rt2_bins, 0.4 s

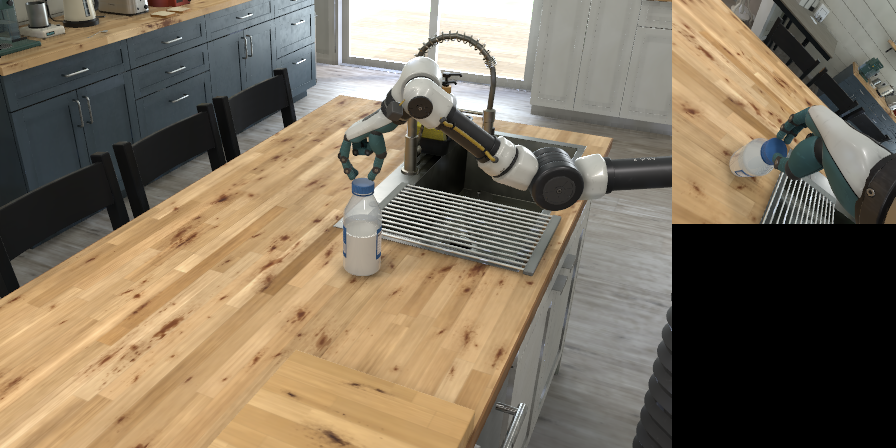R 659 -463 1143, 0 0 -100, 78 -62 0, 22, tips 15 30 123, 23 67 125, 6 67 125, -10 40 65, -22 39 59. Camera 1082 724 1710, -26 -84 -48, -96 30 -1

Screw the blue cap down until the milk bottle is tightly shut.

0 129 127 128 129 127 180 172 128 128 128 128 128 128 128 128 128 128 128 128 128 128 128
